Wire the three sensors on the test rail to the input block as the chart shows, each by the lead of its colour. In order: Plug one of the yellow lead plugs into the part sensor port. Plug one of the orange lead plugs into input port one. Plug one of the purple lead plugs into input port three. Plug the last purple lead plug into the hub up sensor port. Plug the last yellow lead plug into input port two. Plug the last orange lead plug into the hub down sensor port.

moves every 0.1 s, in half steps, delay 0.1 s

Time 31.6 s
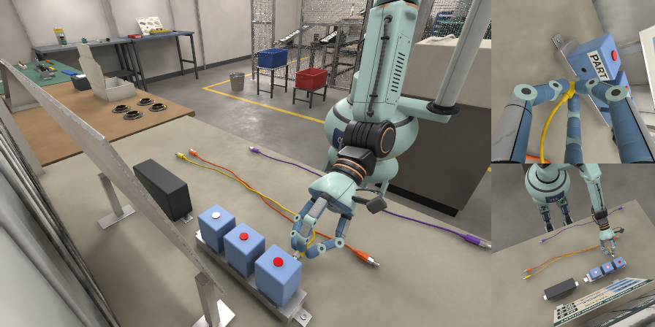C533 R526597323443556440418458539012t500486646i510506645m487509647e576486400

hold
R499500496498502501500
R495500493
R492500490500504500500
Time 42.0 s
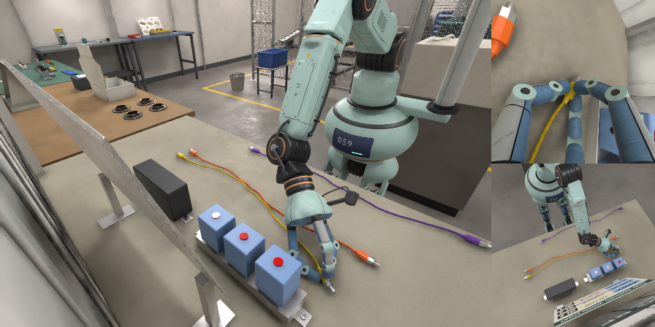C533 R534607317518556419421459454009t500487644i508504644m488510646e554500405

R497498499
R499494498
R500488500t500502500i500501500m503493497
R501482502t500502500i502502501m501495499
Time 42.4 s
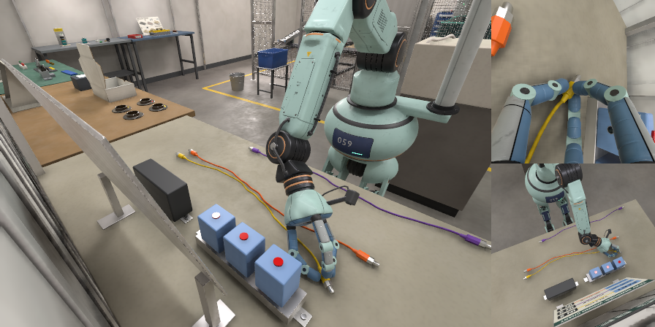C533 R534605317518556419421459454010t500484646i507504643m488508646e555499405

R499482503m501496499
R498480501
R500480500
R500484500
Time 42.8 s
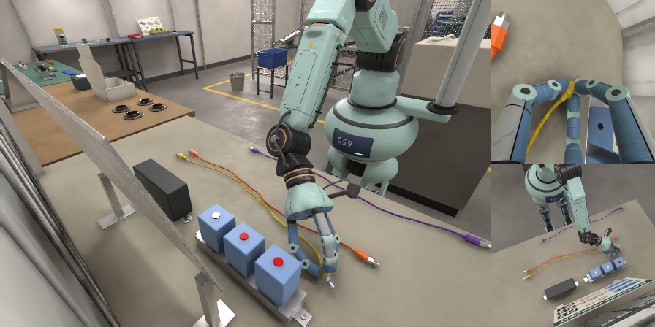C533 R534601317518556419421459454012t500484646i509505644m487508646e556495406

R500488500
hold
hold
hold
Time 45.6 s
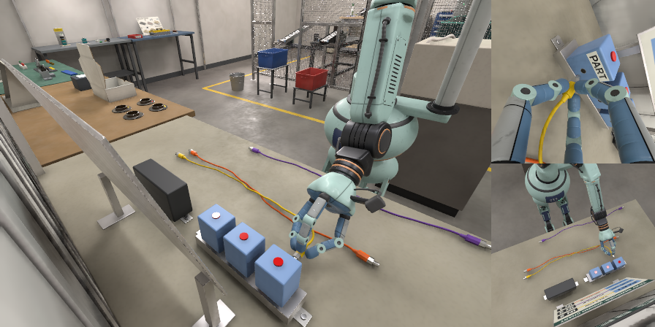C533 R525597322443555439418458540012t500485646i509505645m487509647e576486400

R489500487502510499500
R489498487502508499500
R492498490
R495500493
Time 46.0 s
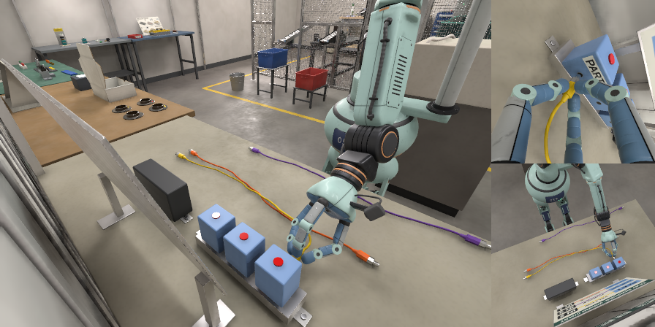C533 R523597320440556443420458543012t500485646i509505645m487509647e576488398

R497500497
hold
Rm503498498
hold
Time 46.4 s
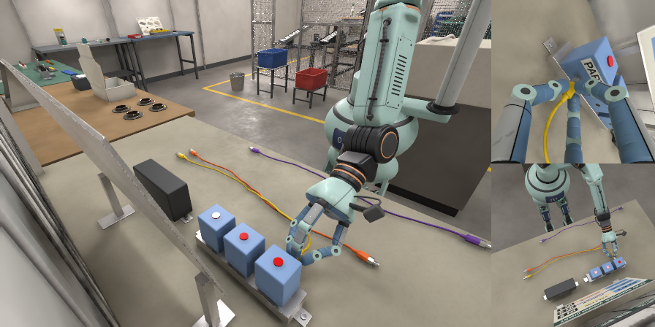C533 R523597320440556443420458543012t500485646i509505645m487509647e576488398

hold
R500502500496500506500t500504499i499499499m505496498
R500502500490500513500i498498498m506495497
R502504499485500517500t500504498
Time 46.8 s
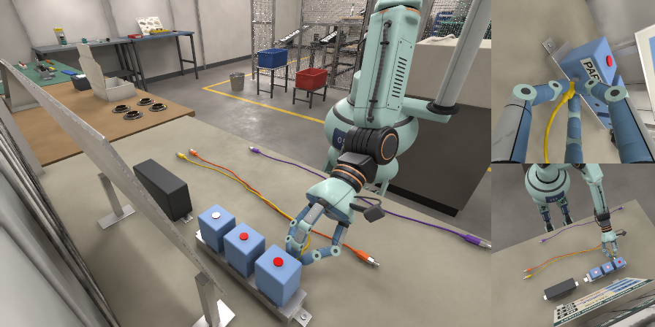C533 R523597320438551441422456544010t500486646i508505644m487510647e576489397

R502502499481500518500t500505498i498499499
R502502499483500517500i498499499m506495497
R500502500486500514500i499500500
R500502500493500509500
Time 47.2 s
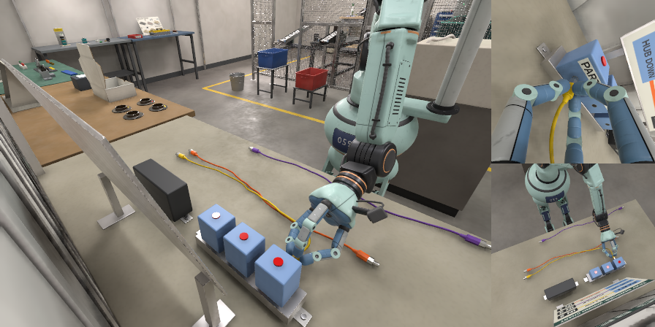C533 R523597320433536436427453550008t500487645i506503643m488510646e576495394

R497500499m505494497
hold
R497502499i499499500m506494497
Rt500506498i498499499m507493496
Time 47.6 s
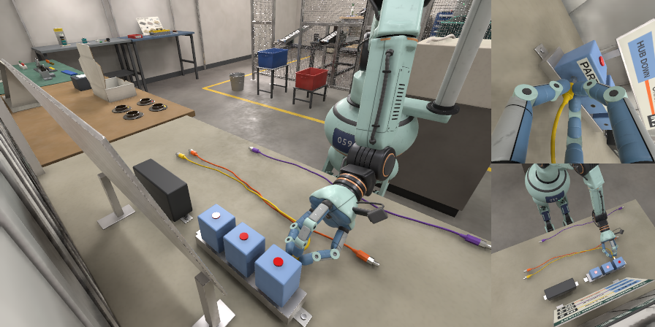C533 R523597320432534435428452550008t500487645i506503643m488510646e576496393

Rt500507497i496498498m509492495
Rt500508496i495497497m510491494
Rt500509495i495497496m511490493
Rt500510495i494497496m513489492
R497500497i495497497
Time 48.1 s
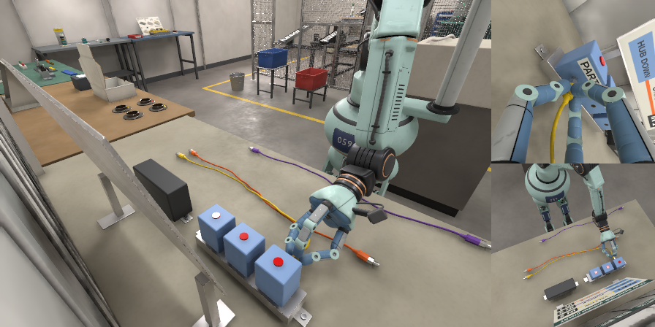C533 R523597320432534435428452550005t500488645i504502642m489510646e576496393

Rm512488492
R496500495
hold
R494500496
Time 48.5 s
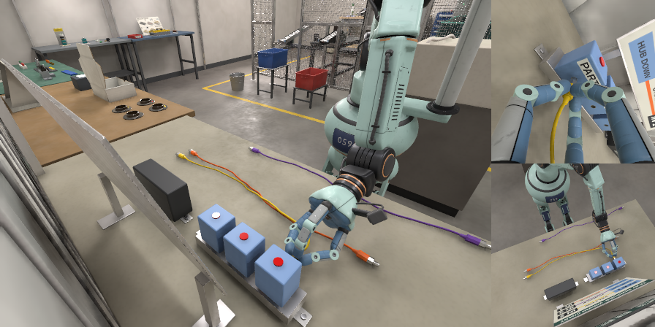C533 R522597319432534435428452550000t500491644i503501641m492506644e576496393

R497502497i495497497m510493494
R499500498i494497497
Rt500500503i503502505m500501503
hold
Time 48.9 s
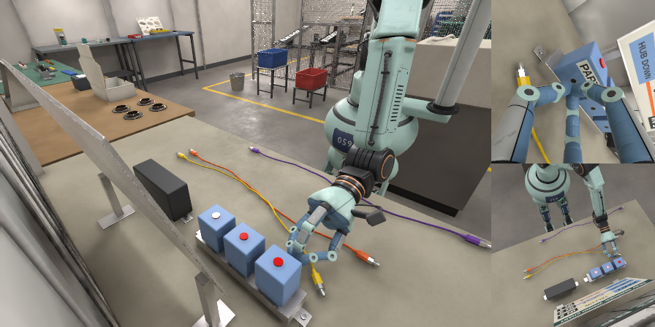C533 R522597318432534435428452550000t500490645i504502643m492504645e575496393

Rt500502502i502501504m502500502
Rt500505500i498499501m504498500
Rt500498499i505503500m497502499
R503498503501500497500t500488499i511507499m490506499
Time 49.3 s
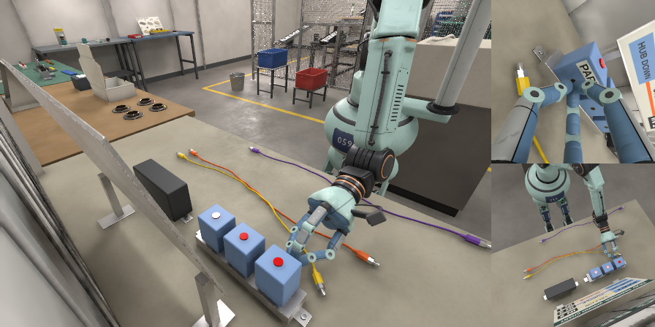C533 R522597318432534435428452550001t500491647i507504647m492505647e575496393

R507496506503500497500
R513492512506500493500t500492500i508504500
R517490517511500489500
R521486522512500487500
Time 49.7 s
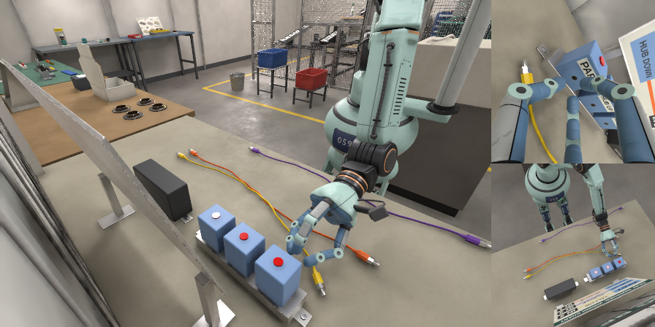C533 R525596322434542437425454548025t500480647i517510646m483510646e577491395

R524486523511500485500
R521486522511500485500
R518488519512500487500
R515492516509500490500
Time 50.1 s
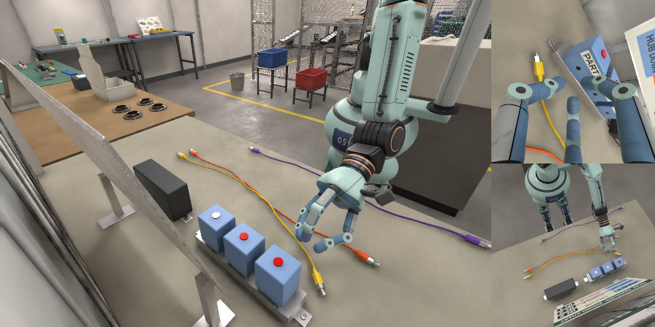C533 R530593326439554441421458544025t500480647i518510646m482510646e579483401

R510494509506500493500
R506496504
hold
hold
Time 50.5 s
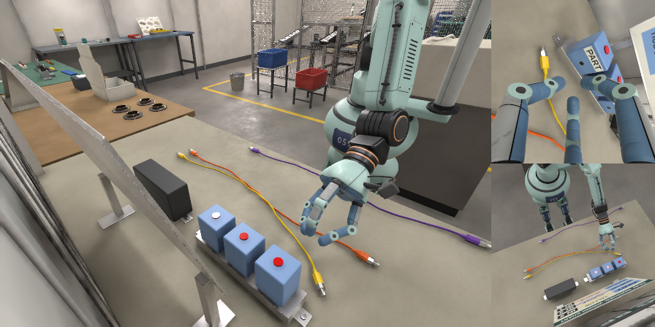C533 R531593327440556442420459543025t500480647i518510646m482510646e580481402

hold
R497494499503494497500
R497488499506486493500
R496478501511476489500
R496474501515468488500
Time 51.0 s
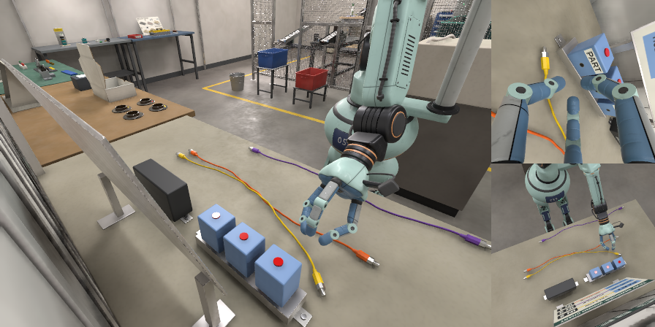C533 R531590327449561440414461533025t500480647i518510646m482510646e579477407

R496476500513466490500
R496482500512466491500
R497486499512468491500
R496492501509470495500
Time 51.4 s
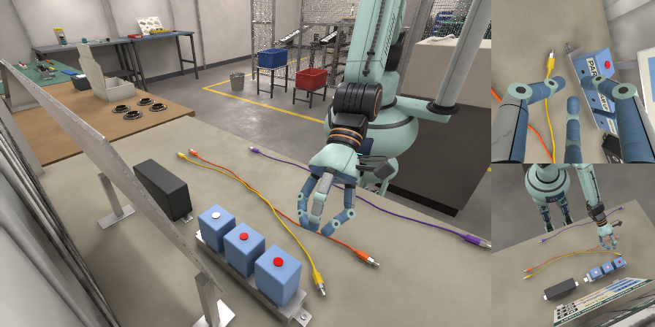C533 R531587327466569436407464510025t500480647i518510646m482510646e575473413

R496500501506470498500
R498506501506468498500
R498514501502464499500
R496530501492460501500
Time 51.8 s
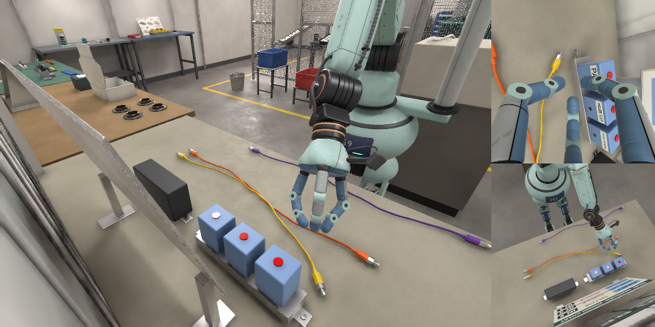C533 R530587327483572433407465487025t500480647i518510646m482510646e570474415

R494544500484458502500
R494552500477460500500
R494546500474466499500
R496534500478476500500
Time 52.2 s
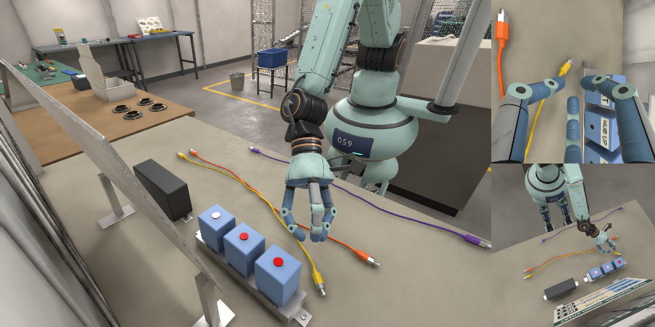C533 R529597327506561421416461464025t500480647i518510646m482510646e558486412

R497522499487486499500
R500510500494494500500
hold
hold
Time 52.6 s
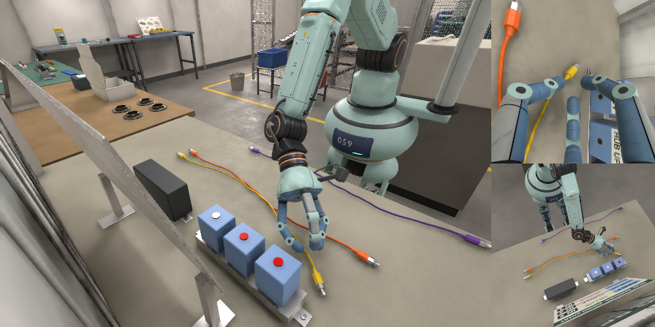C533 R529600327511556418418458461025t500480647i518510646m482510646e554491411

R502504493
R502508484
R503512473499502498500
R503516464
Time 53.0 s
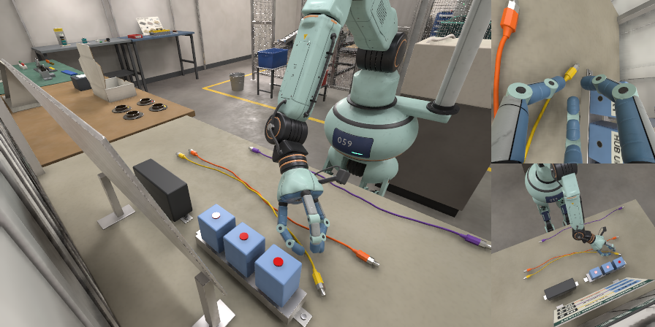C533 R530601324511556418418459461025t500480647i518510646m482510646e555493409

R505518462500502500500
R504520466
R503520475500502500500
R502522484
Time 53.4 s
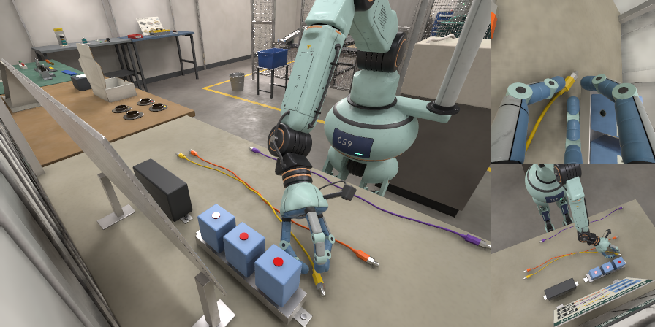C533 R531606316510556418417459462025t500480647i518510646m482510646e555498405

R501516491
R501514497t500503501i496498501m503497501
R499514498i496498500
Rt500502502i496498500m502496501
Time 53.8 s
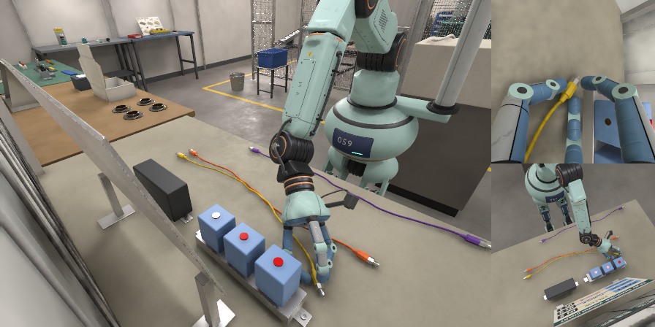C533 R531607315510555417417459463018t500485645i516509647m486511646e555500404

R499512498t500498500i497499498m500497498
Rt500500499i494497496m504494496
R499512498i495497497
Rt500501500i496497498m504493497
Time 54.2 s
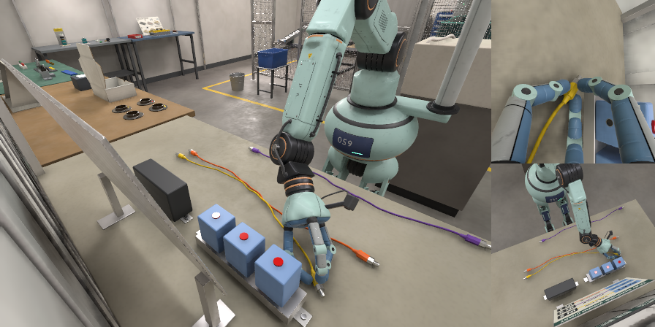C533 R531607315510555417417459463012t500487644i511506644m488511645e555500404

R498512501m504493498
hold
hold
hold
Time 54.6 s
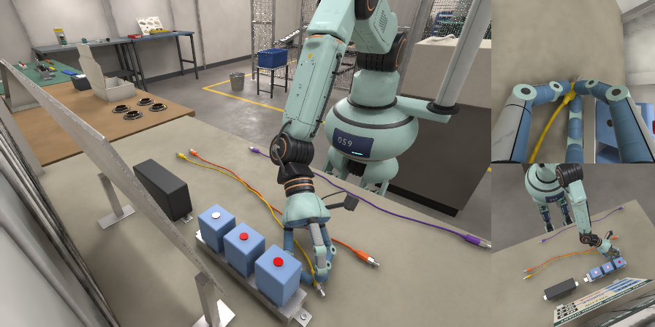C533 R531607315510555417417459463010t500488644i509505643m488511646e555500404

R498508501
R498506501
R498502501i499500500m503492497
R498498501
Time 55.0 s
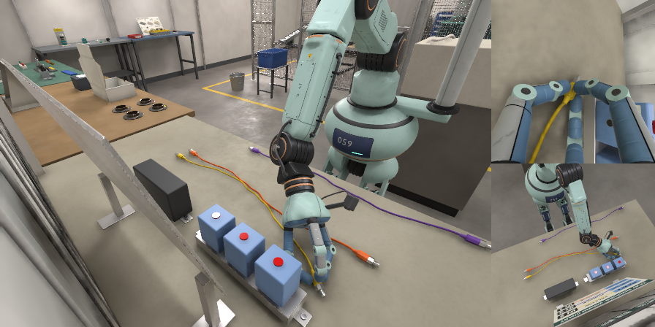C533 R531607315510555417417459463010t500487644i508504643m488511646e555500404

R500494500
R500488500
R500484500t500502500i502501502m502496499
R500482500i503502502m501497500
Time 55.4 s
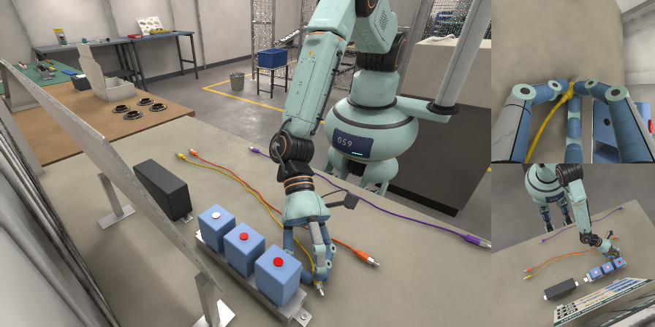C533 R531605315510556418417459462010t500485646i508504643m487509646e556498405

R500480500
R500480500m501497499
R500484500t500503499i499500500m503496498
R500486500
